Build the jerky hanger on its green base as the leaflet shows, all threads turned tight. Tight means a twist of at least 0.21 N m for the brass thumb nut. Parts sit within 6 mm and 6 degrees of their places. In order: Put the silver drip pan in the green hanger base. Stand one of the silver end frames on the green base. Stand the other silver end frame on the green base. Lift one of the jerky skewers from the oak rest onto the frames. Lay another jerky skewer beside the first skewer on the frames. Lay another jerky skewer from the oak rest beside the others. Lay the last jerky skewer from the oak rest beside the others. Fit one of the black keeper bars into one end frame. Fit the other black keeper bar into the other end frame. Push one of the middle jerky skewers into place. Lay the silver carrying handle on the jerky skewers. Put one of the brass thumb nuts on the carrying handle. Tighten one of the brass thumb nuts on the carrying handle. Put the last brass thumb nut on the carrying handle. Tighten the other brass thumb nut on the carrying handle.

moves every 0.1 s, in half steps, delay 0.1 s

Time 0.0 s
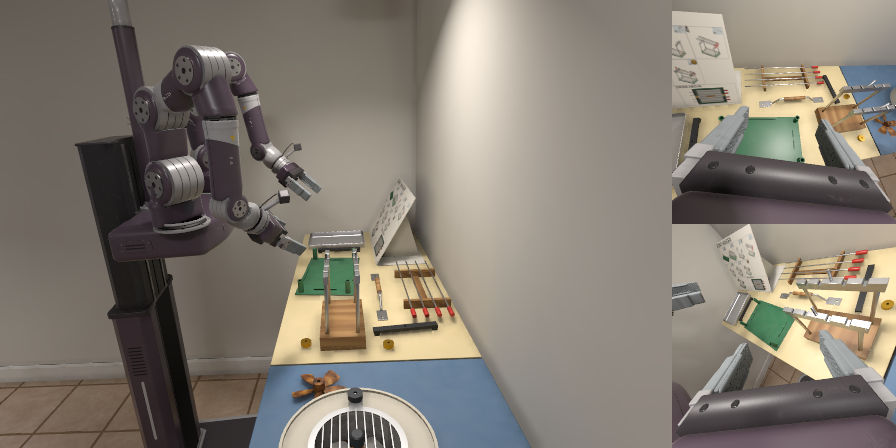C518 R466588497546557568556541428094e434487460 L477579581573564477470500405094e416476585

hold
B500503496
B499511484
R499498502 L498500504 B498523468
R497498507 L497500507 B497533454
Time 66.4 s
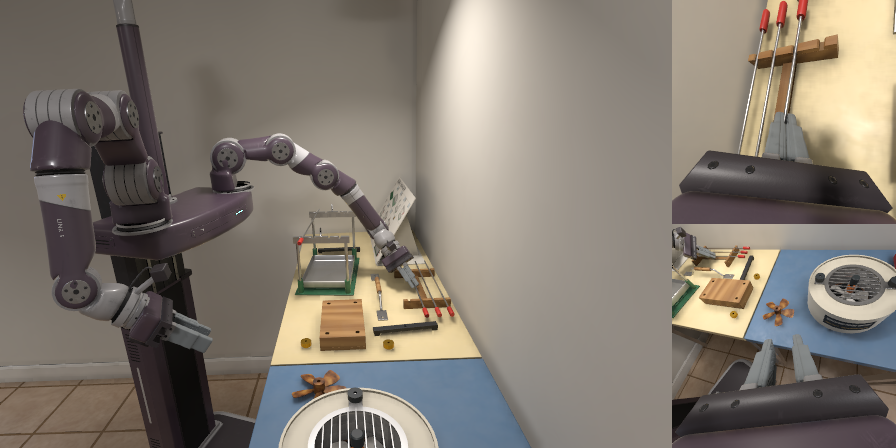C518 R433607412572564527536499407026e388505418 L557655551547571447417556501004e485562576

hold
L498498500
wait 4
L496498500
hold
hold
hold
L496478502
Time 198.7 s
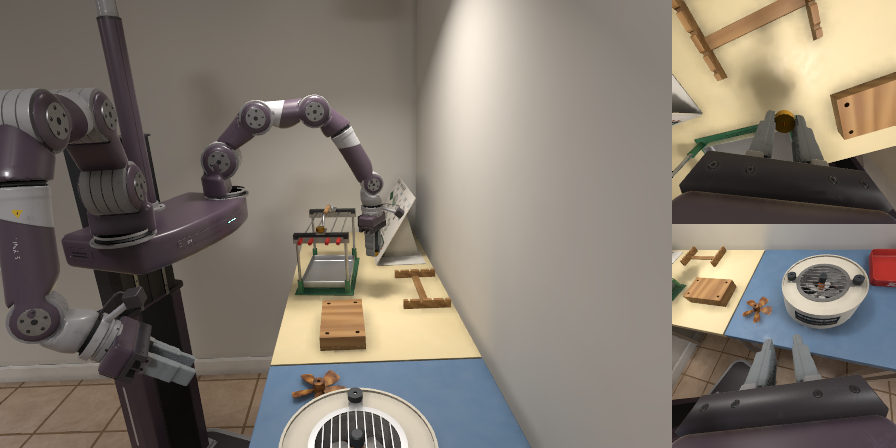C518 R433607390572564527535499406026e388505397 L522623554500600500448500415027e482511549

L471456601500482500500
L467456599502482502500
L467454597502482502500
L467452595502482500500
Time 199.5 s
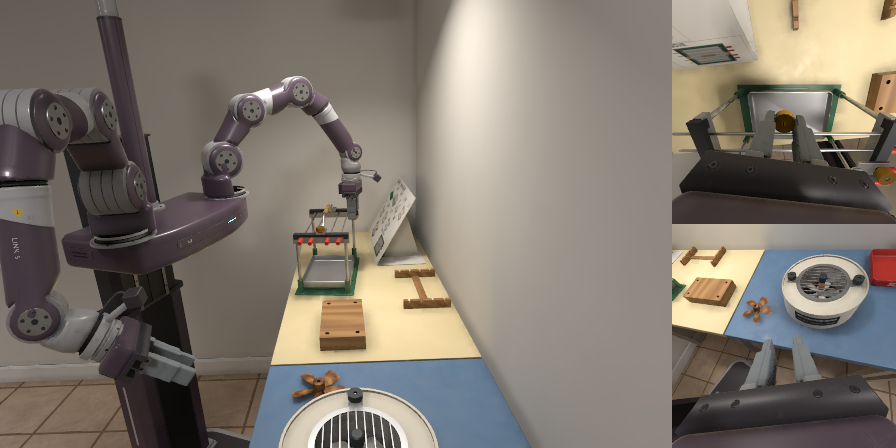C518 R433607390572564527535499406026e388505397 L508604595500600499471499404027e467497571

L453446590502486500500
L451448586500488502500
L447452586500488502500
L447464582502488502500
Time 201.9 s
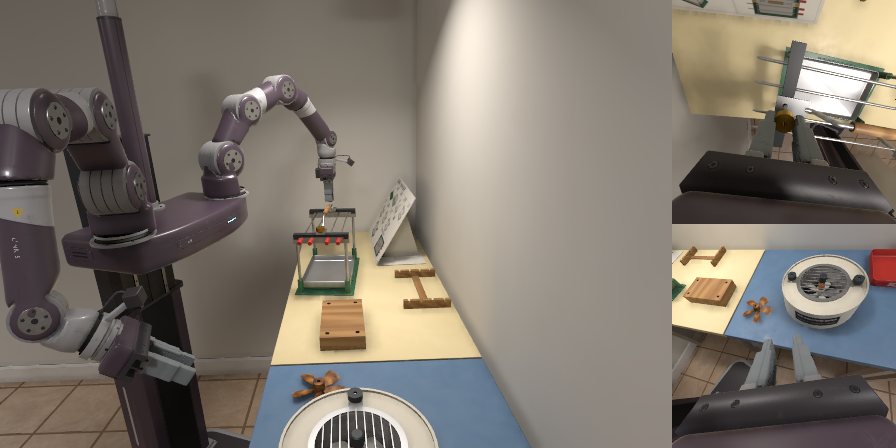C518 R433607390572564527535499406026e388505397 L488597627500600500489500401027e453495588

L504506496
L502506496
L500506498
L498506500
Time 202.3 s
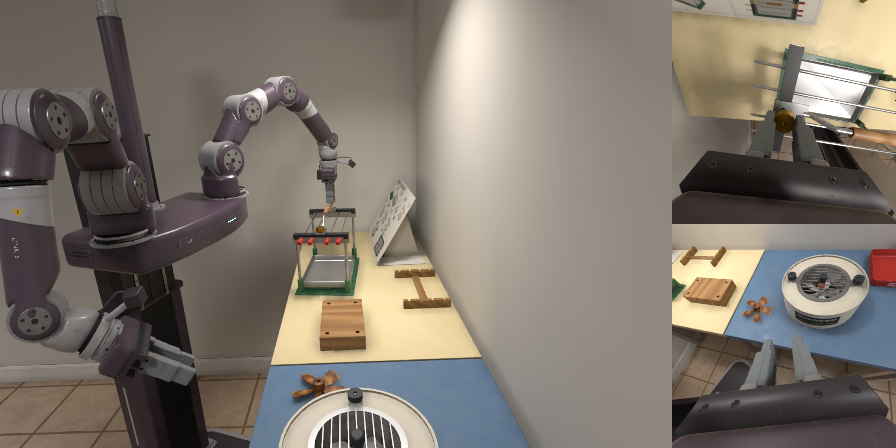C518 R433607390572564527535499406026e388505397 L489598627500600500489500401027e454496588

L498506500
L498504500
L498506498
L498508498500500500500
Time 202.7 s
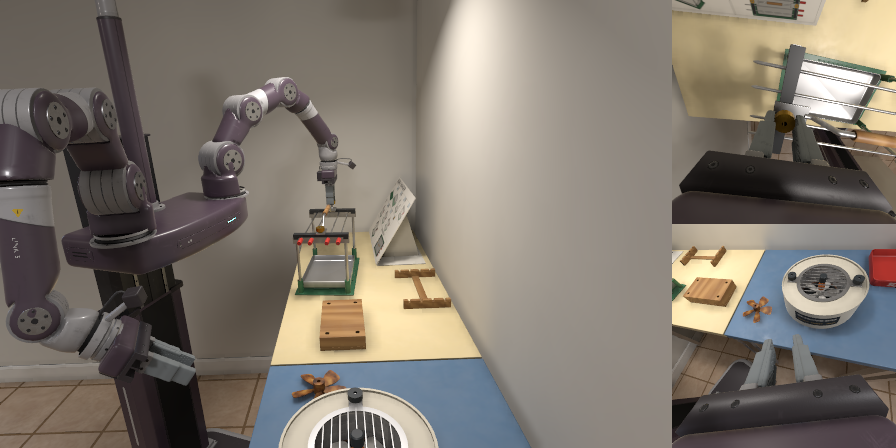C518 R433607390572564527535499406026e388505397 L489599627500600501489501401027e454496588

L498506498
L498506498
L498508498
L498506498
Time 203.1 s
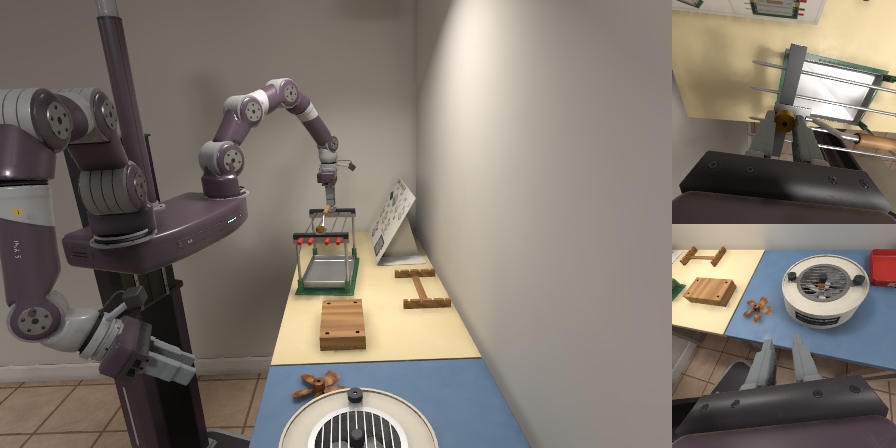C518 R433607391572564527535499406026e388505397 L489601627500600501489501401027e455497589

L498504498
L498504498
L498506498
hold
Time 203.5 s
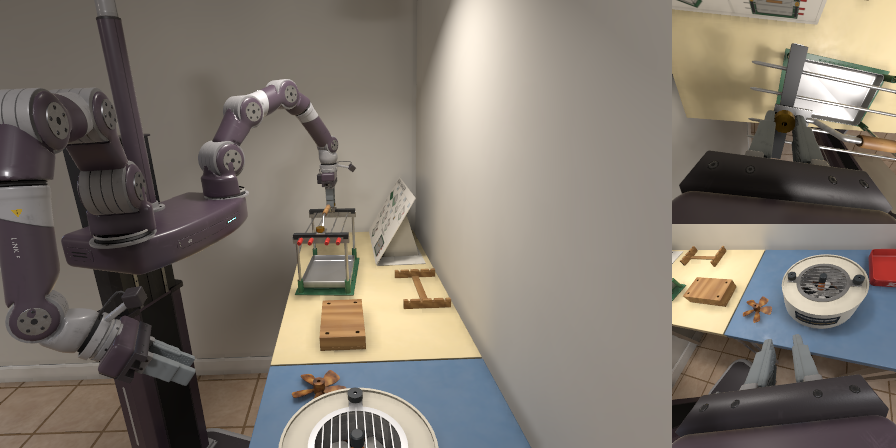C518 R433607390572564527535499406026e388505397 L489602627500600501489501401027e455498589

hold
L498506498500544500500
L498506498500588500500
L498506498498604502500
L498506498498606502500
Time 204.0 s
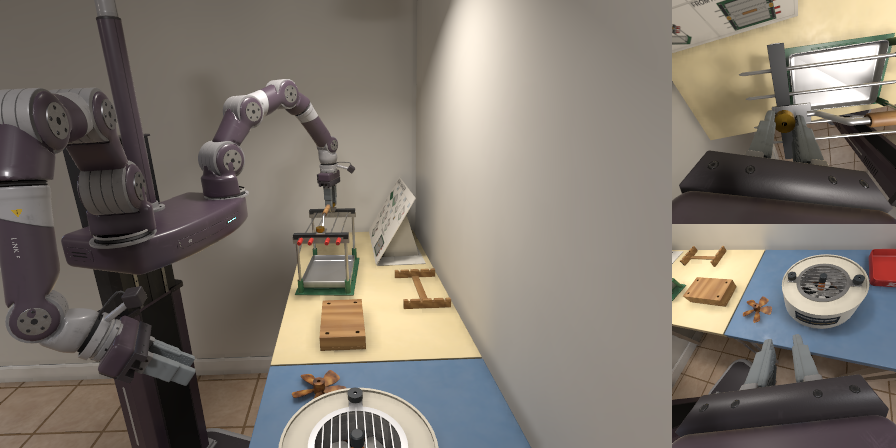C518 R433607390572564527535499406026e388505397 L489602627501600501450501414027e455498589

L498506498498606502500
L498506496498606502500
L498506496498606502500
L498506496498606502500
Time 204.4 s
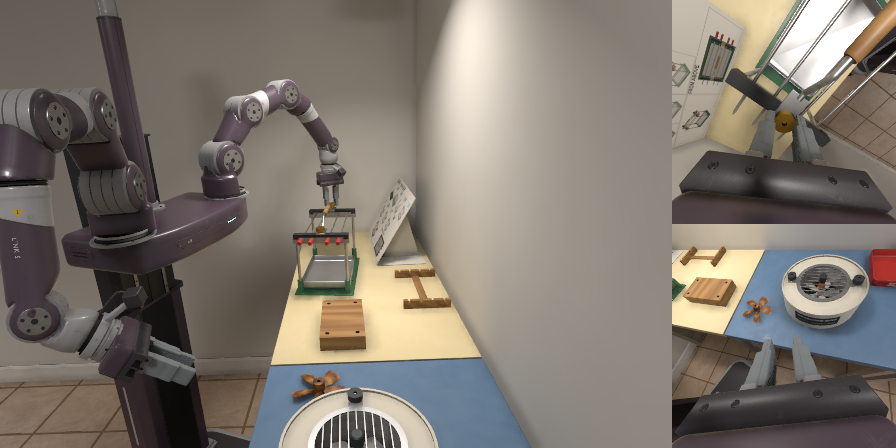C518 R433607390572564527535499406026e388505397 L490602627500600501406501465027e455498589

L498506496498606502500
L496506496498606502500
L496506496498606502500
L494506496498606502500
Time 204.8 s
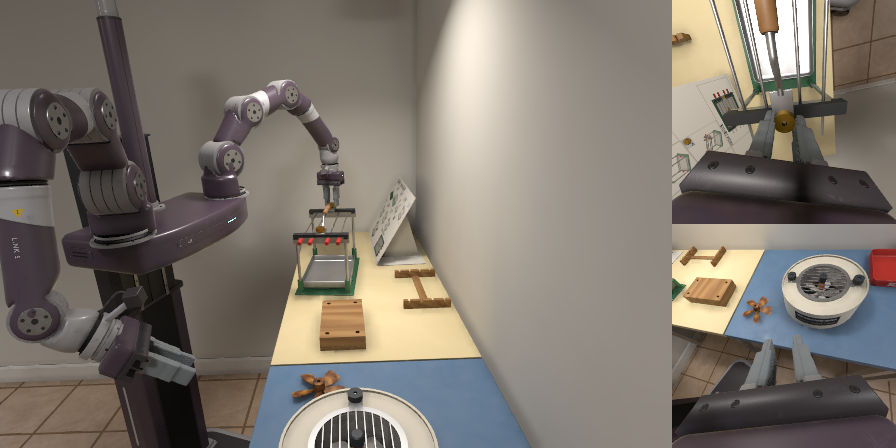C518 R433607390572564527535499406026e388505397 L490602627500600501409500541027e455498589

L494506496500604502500
L494506496500606502500
L494506496498608502500
L494506496498606502500
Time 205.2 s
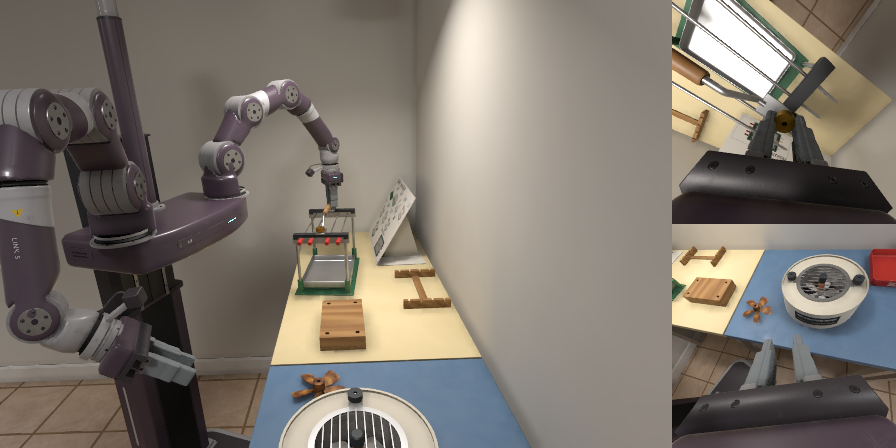C518 R433607390572564527535499406026e388505397 L491602627501600501475499597027e455498589

L494506496500604502500
L494506496500606502500
L494506498498606502500
L492506498498606502500
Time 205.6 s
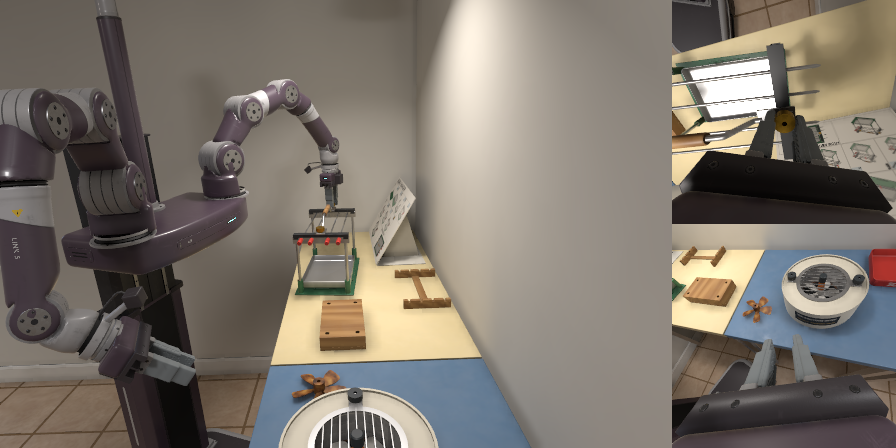C518 R433607390572564527535499406026e388505397 L491602626501600501550499586027e455498589

L492506498500604502500
L492506498500606502500
L494506500500606502500
L494506500500606502500
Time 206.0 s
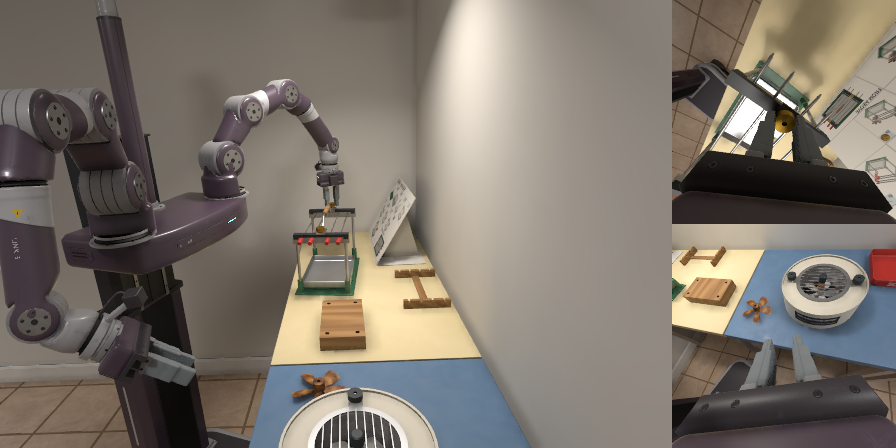C518 R433607390572564527535499406026e388505397 L490602626501600501597499526027e455498589

L494506500500606502500
L494506500500598502500
L496506500498562502500
L496504500498522502500
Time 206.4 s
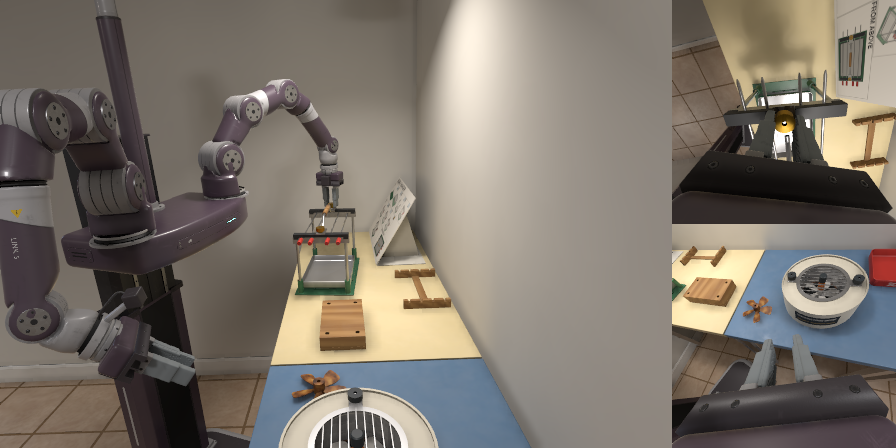C518 R433607390572564527535499406026e388505397 L490602626501600501589500455027e455498589

hold
L496504500500502500500
hold
hold
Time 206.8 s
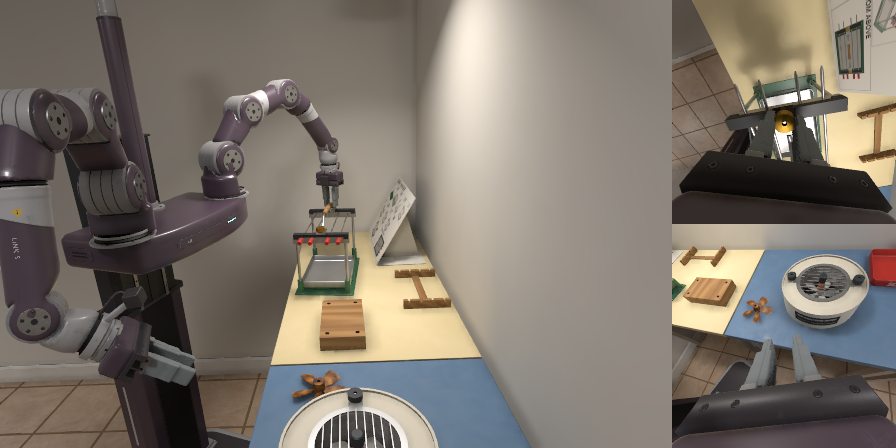C518 R433607390572564527535499406026e388505397 L490602626501600501587500451027e455498589

L498498500500500500500
hold
hold
hold
L498500500500500500510
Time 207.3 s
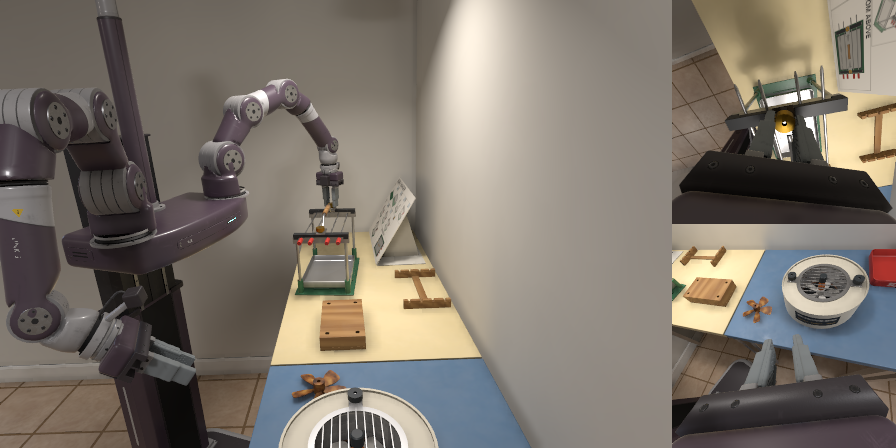C518 R433607390572564527535499406026e388505397 L490602626501600501587500451027e455498589

L498500500500500500507
hold
hold
L500498500500498500500
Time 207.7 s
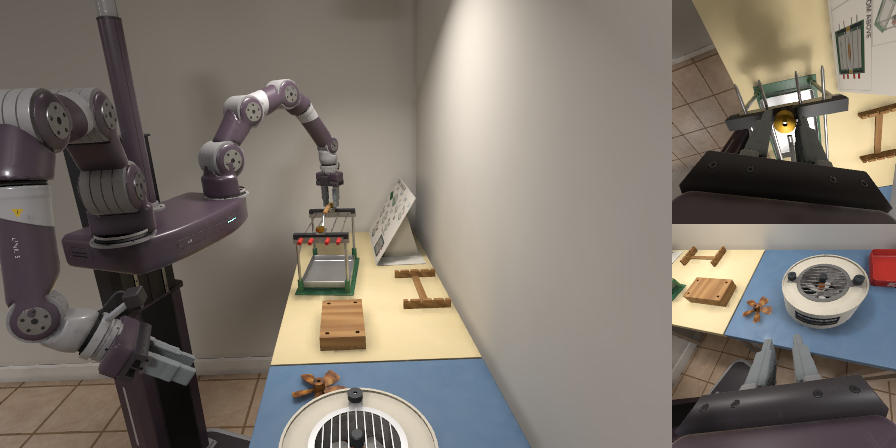C518 R433607390572564527535499406026e388505397 L490603626501600501587500451034e455498589

L500498500500462500500
L498500502500418500500
L498500502500396500500
L498498502500392500500
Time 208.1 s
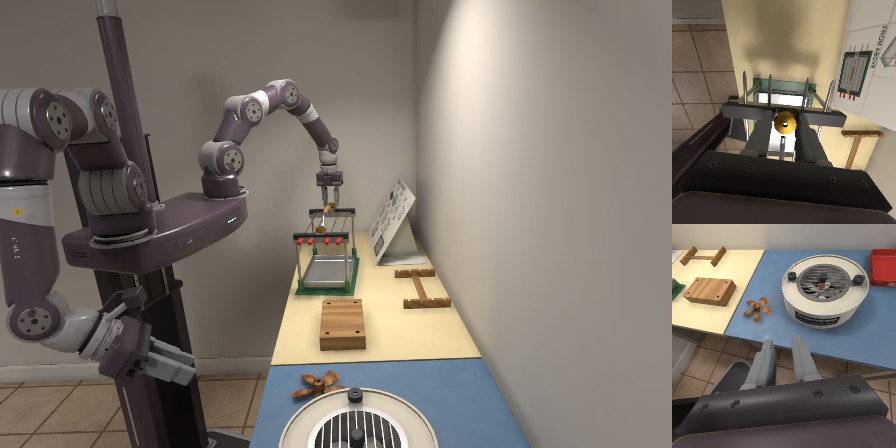C518 R433607390572564527535499406026e388505397 L490603627500600501599500489034e455498589

L500498502500390500500
L500498500500388500500
L498498500500390500500
L498498500502388500500
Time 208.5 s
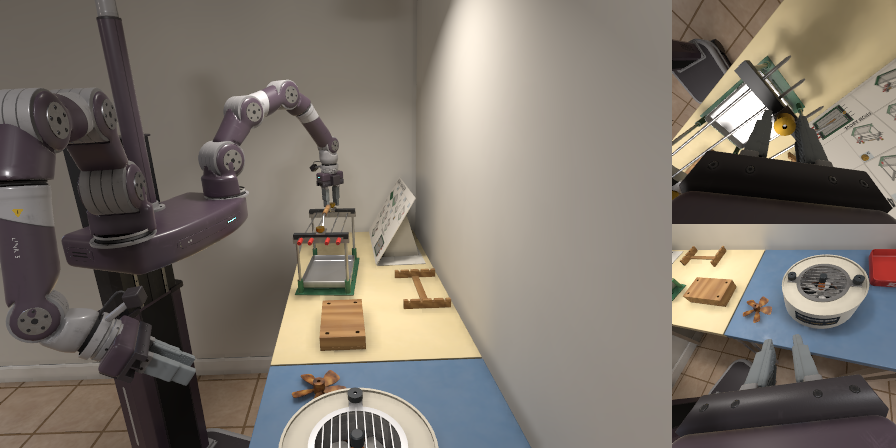C518 R433607390572564527535499406026e388505397 L490602627500600501575500566034e455498589

L498498500502390500500
L500500498500390500500
L500500498500390498500
L498498500500388498500
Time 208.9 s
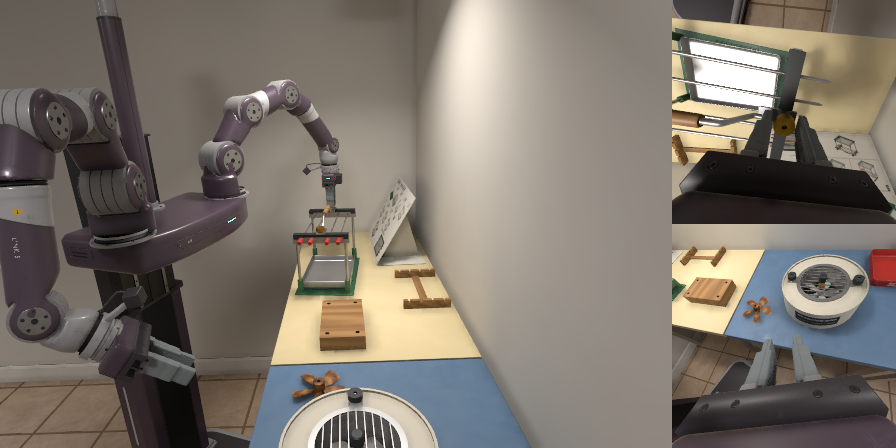C518 R433607390572564527535499406026e388505397 L490603627500600501502499600034e455498589

L498498500500388500500
L498498500500388500500
L498498500500392500500
L498498500500390500500
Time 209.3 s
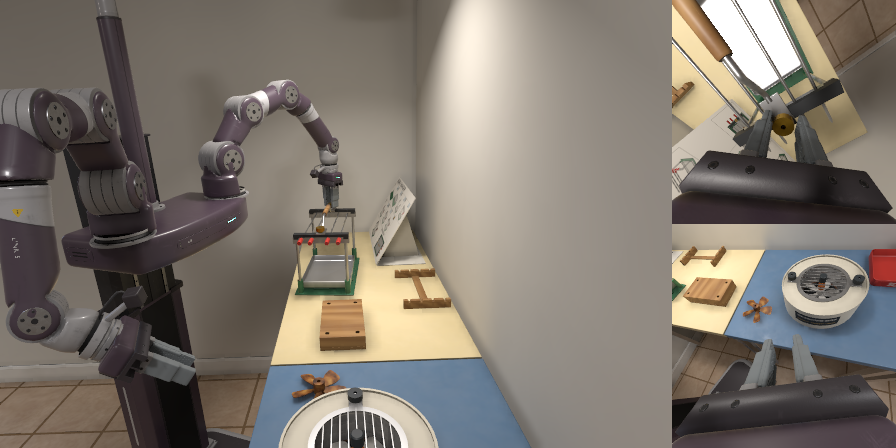C518 R433607390572564527535499406026e388505397 L490602627500600501427499569034e455498589

L500500500500388498500
L500500500500388498500
L498498500500390500500
L498498498500390500500
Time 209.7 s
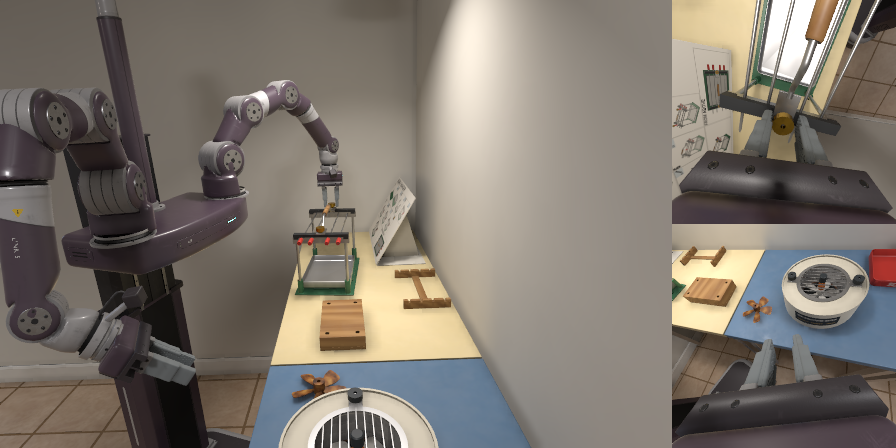C518 R433607390572564527535499406026e388505397 L490603627500600500400500492034e455499589

L498498498502390500500
L500498500502390500500
L500498500500388498500
L498498500500390498500
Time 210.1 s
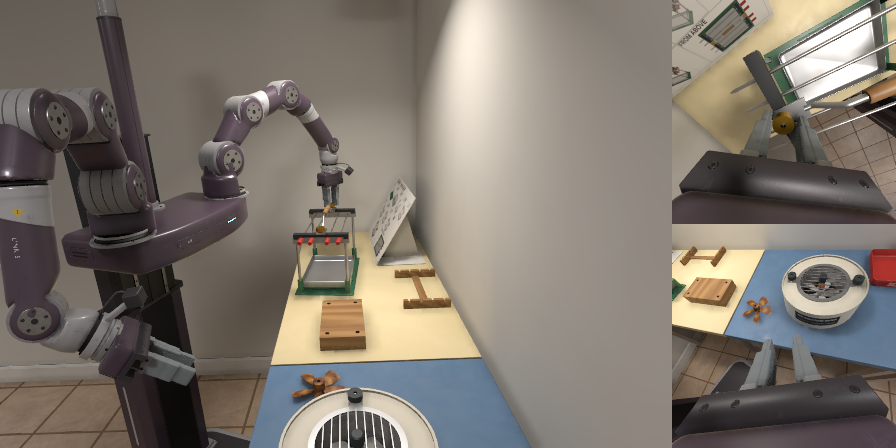C518 R433607390572564527535499406026e388505397 L490602627500600501439500421034e455498589

L498498500500390500500
L498500498500390500500
L500500498502388500500
L498498500502392500500
